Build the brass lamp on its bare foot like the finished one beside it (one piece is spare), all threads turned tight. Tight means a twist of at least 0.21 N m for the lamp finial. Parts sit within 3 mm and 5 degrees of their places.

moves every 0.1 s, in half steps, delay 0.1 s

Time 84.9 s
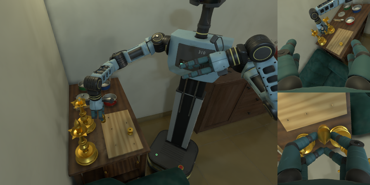C537 R446659408500600500509500400021t519482630i519520631m481505626r481495626e472611481 L549574383419553527552542574112t519566631i519434631m481434631r481566631e643603367

R430416550500454500500
R424430554502456501500
R418442560502460501500
R412460565502464501500
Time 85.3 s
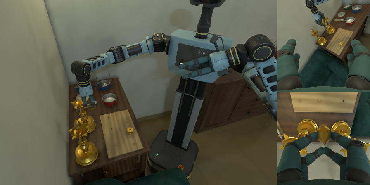C537 R433645417500600500537500407021t519482630i519520631m481505626r481495626e469604484 L548574383419553527552542574112t519566631i519434631m481434631r481566631e643603367

R409476566500470500500
R414492563499476502500
R423500558499482502500
R442504545501488503500
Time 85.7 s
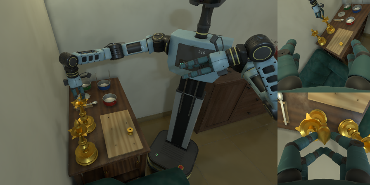C537 R416641429501600499553499415021t519482630i519520631m481505626r481495626e468599485 L548574383419553527552542574112t519566631i519434631m481434631r481566631e643603367

R464502532501492503500
R484500516
hold
hold
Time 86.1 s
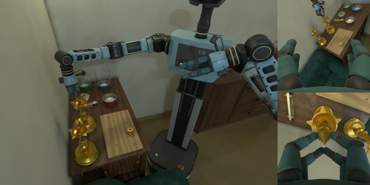C537 R409642434500600500557500418021t519482630i519520631m481505626r481495626e467597484 L548574383419553527552542574112t519566631i519434631m481434631r481566631e643603367

hold
hold
Rt500527487i500458472
hold
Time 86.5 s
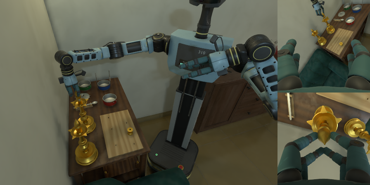C537 R409642434500600500557500418021t519482630i519520631m481505626r481495626e467597484 L548574383419553527552542574112t519566631i519434631m481434631r481566631e642603367

R506496500
hold
hold
hold
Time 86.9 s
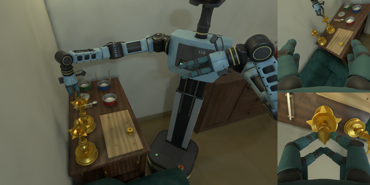C537 R409642434500600500557500418021t519482630i519520631m481505626r481495626e467597484 L548574383419553527552542574112t519566631i519434631m481434631r481566631e642603367

R506500502499500497500
R506502502495500496500
R506506502
R505508504
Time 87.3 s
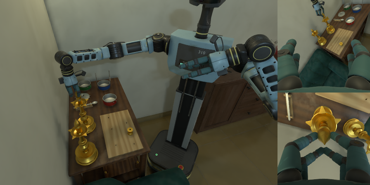C537 R409643434501600498557498418021t519482630i519520631m481505626r481495626e468597484 L548574383419553527552542574112t519566631i519434631m481434631r481566631e642603367

R505508504
R504508501
R504506501
R504506501
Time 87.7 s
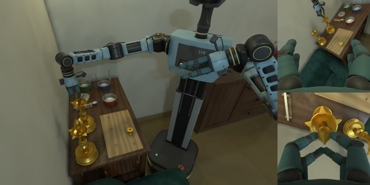C537 R409645434502600498557497418021t519482630i519520631m481505626r481495626e468598484 L548574383419553527552542574112t519566631i519434631m481434631r481566631e642603367

R506502502
hold
hold
R501498509500548500500e499494504
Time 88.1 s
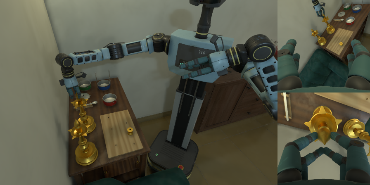C537 R409646434502600498557497418021t519482630i519520631m481505626r481495626e468598484 L548574383419553527552542574112t519566631i519434631m481434631r481566631e643603367

R500498517500598500500
R500498523500632500500
R506498525500640500500
R510498525500640500500
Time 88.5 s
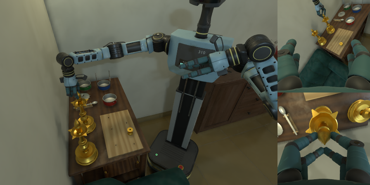C537 R409646436500600497503497400021t518482630i519520631m481505626r481495626e467598487 L548574383419553527552542574112t519566631i519434631m481434631r481566631e643603368

R516498522500642500500
R519498519500642500500
R522498516500642500500
R526498511500640500500
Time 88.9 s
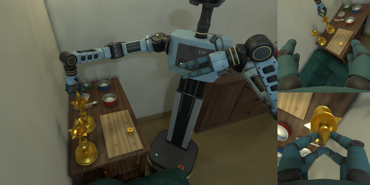C537 R411646440498600499418497443021t518482630i519520631m481505626r481495626e467601494 L548574383419553527552542574112t519566631i519434631m481434631r481566631e643603368

R527498507500640500500e501506515
R527498501500642500500
R527498497500642500500
R526498492500642500500
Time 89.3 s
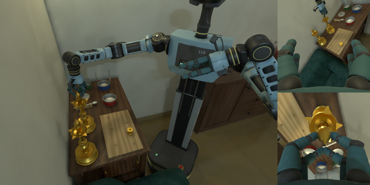C537 R415646441497600501404497528021t518482630i519520631m481505626r481495626e468603497 L548574383419553527552542574112t519566631i519434631m481434631r481566631e643603368

R523498489500642500500
R518498485500642500500
R515498482500642500500e504508472
R509498480500640500500e505506468
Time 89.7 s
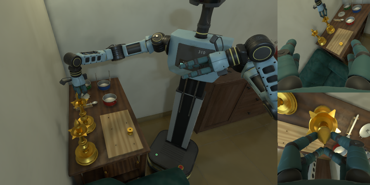C537 R418646438499600503451497587021t519482630i519520631m481505626r481495626e468605495 L548574383419553527552542574112t519566631i519434631m481434631r481566631e643603368

R505498480500636500500e504502465
R501498484500612500500t500526488i500458471e505502468
R500498489500586500500e505502474
R501498492499566502500
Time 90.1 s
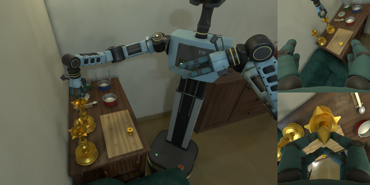C537 R418646435502600503531497595022t519482630i519520631m481505626r481495626e469605488 L548574383419553527552542574112t519566631i519434631m481434631r481566631e643603368

R499496491499558502500e510518465
R498496493499552502500e523538447
R501498498500536500500e522536448
hold
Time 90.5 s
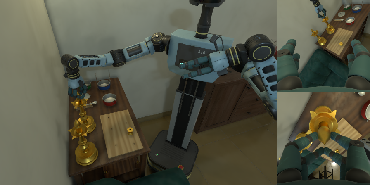C537 R417646433502600501558498581021t518482630i519520631m481505626r481495626e470609484 L548574383419553527552542574112t519566631i519434631m481434631r481566631e643603368

hold
hold
Rt500525489i500459473m500476484r500524484
Rt500513495i500478490m500488493r500513493
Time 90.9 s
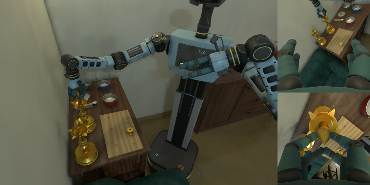C537 R417646433502600502562497579022t518482630i519519631m481505626r481495626e472611481 L548574383419553527552542574112t519566631i519434631m481434631r481566631e643603368

Rt500499500i500501500m500501500r500499500
Rt500498500i500502500m500502500r500498500
Rt500496500i500504500m500504500r500496500
R504500501t500493500i500507500m500512502r500488502
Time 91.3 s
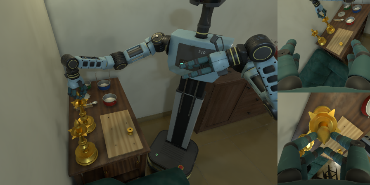C537 R417646433502600502562497579027t518479630i519522631m481507626r481493626e472611481 L549574383419553527552542574112t519566631i519434631m481434631r481566631e643603368

Rt500492500m500515503r500485503
Rt500496501i500503500m500514504r500486504
Rm500510503r500490503
R506498506500472500500t500501500m500507502r500494502
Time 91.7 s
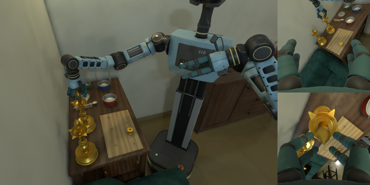C537 R417646433502600502562497579039t518472631i519527631m481521630r481478630e472611481 L548574383419553527552542574112t519566631i519434631m481434631r481566631e643603368

R509500511500426500500t500501500r500496501
R511502518500388500500
R507504522500372500500
R505502523498368499500
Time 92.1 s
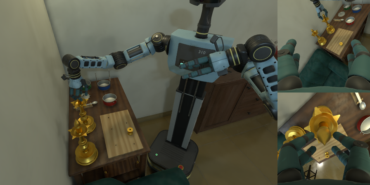C537 R418647435501600503519497598038t518473631i519527631m481526631r481474631e472612484 L549574383419553527552542574112t519566631i519434631m481434631r481566631e643603368

R500502523498366499500
R495502521498366499500
R491504520500366500500
R488502517500366500500
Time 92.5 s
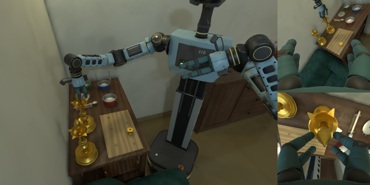C537 R417647439499600502440498580038t518473631i519527631m481527631r481474631e471611490 L548574383419553527552542574112t519566631i519434631m481434631r481566631e643603368

R485502514498366499500
R482502509498368499500
R482502504498368499500
R483502500500366500500
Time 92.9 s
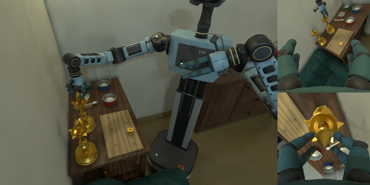C537 R414648441499600500400499510038t518473631i519527631m481527631r481474631e469609493 L548574383419553527552542574112t519566631i519434631m481434631r481566631e643603368

R482502496500366500500
R484502490500366500500
R488502487500366500500
R491502484499366502500
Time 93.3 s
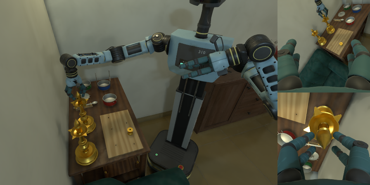C537 R410649440500600499426499433038t518473631i519527631m481527631r481474631e469606490 L548574383419553527552542574112t519566631i519434631m481434631r481566631e643603368

R493502483499366502500
R498502480499366502500
R503502480502366501500
R507502479502366501500
